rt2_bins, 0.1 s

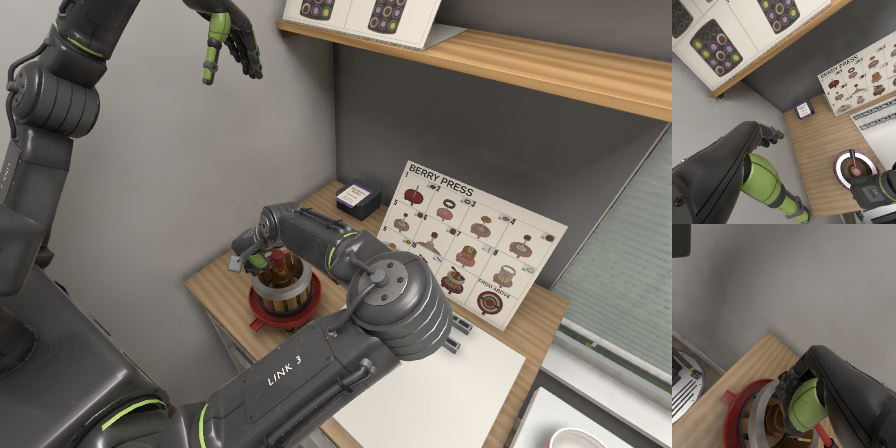R 374 14 1063, 0 0 -100, -1 100 0, 0, tips 21 44 80, 17 47 124, 6 43 75, -10 40 66, -22 39 59. L 498 92 1440, -22 -3 -97, -97 -9 22, 96, tips 15 12 123, 21 -106 124, 4 -106 125, -13 -107 122, -28 -104 102. Base. Camera 107 -417 1651, 58 43 -69, 58 -81 -2

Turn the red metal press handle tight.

0 139 141 128 128 128 128 255 128 128 128 128 128 128 128 128 128 128 128 128 128 128 128 128 128 128 128 128 128 0 128 128 128 128 128 128 128 128 128 128 128 128 128 128 128 128 128 128
